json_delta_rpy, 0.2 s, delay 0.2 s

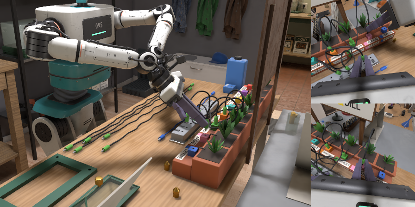R 699 -234 980, 69 20 -69, 28 -96 0, 11. L 603 -135 942, 66 -30 -69, -41 -91 0, 12. Base. Camera 943 -1114 1412, -39 84 -38, 90 43 2

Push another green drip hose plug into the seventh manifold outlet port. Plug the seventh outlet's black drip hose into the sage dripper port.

{"right": {"position": {"x": -0.5, "y": -0.5, "z": -8.7}, "rotation": {"roll": 0.5, "pitch": -0.2, "yaw": 0.0}, "grip": 0.00}, "left": {"position": {"x": 0.4, "y": 1.2, "z": -8.3}, "rotation": {"roll": -0.1, "pitch": -0.2, "yaw": 0.4}, "grip": 0.00}}
